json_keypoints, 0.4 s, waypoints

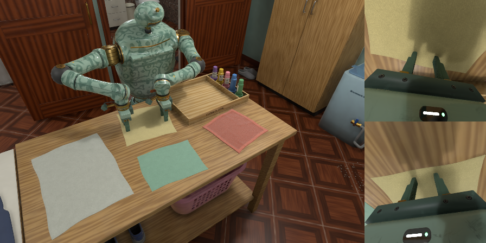R 486 -319 13, -1 0 -100, -99 14 1, 43. L 518 -115 13, 0 0 -100, -99 14 0, 42. Base. Camera 1393 -556 795, -65 41 -64, 53 85 0
{"right": {"points": [486.7, -319.1, 133.3, 516.9, -323.6, 13.0, 454.6, -314.5, 13.5]}, "left": {"points": [518.0, -115.5, 133.1, 487.7, -110.7, 13.0, 548.8, -119.6, 13.1]}, "base": [0.0, 0.0, 0.000]}

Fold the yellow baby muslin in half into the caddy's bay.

{"right": {"points": [487.2, -319.2, 130.8, 515.8, -323.5, 10.5, 456.5, -314.8, 11.0]}, "left": {"points": [518.2, -115.9, 127.6, 489.1, -111.0, 7.5, 548.3, -119.5, 7.7]}, "base": [0.2, -0.3, 0.000]}
